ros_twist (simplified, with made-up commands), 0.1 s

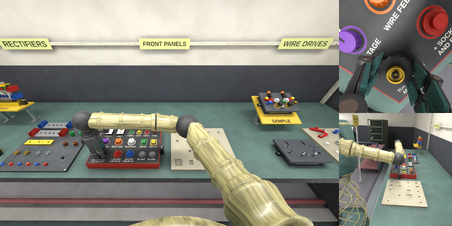R 646 271 875, 0 0 -100, -99 -15 0, 53. Base. Head -12 38. Camera 123 -18 1498, 77 -16 -61, -21 -98 0

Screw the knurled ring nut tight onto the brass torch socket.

twist: {linear: {x: 0.000, y: 0.000, z: 0.000}, angular: {x: 0.00, y: 0.00, z: -0.06}}
gripper: {position: 0.064}
cmd_vel: {linear: {x: 0.000, y: 0.000}, angular: {z: 0.00}}
head: {pan: 0.00, tilt: 0.00}
